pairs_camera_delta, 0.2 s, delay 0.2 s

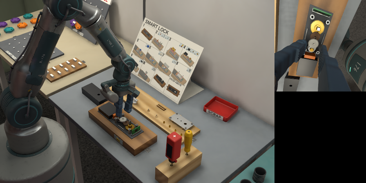R -75 94 1606, -8 84 53, -74 31 -59, 34. Camera 1158, -1 -80 -61

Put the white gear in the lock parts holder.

position x=+0 y=+11 z=+9 rotation rx=+0.0 ry=-0.4 rz=+0.6
